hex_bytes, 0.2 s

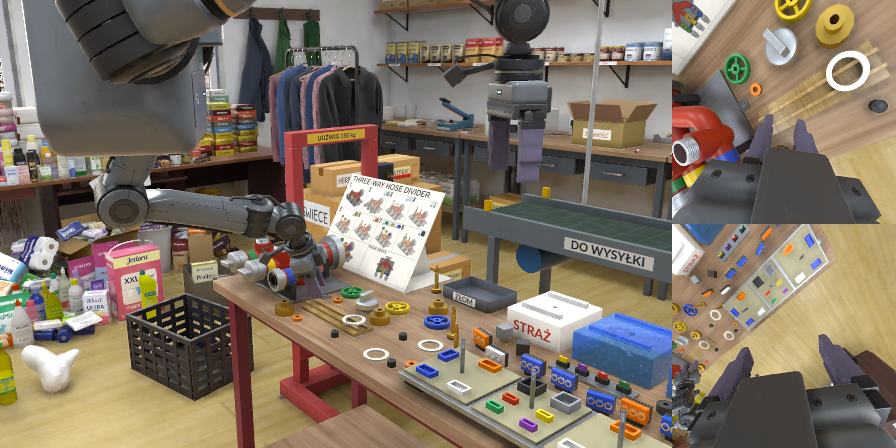R 252 154 888, 0 100 0, 13 0 -99, 94. L -54 532 1419, 28 90 35, -9 38 -92, 31. Base. Camera 606, 0 25 97, 100 2 0

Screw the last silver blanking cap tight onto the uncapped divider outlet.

8008008008008008000008D97938466DF6F3493AA6800800800
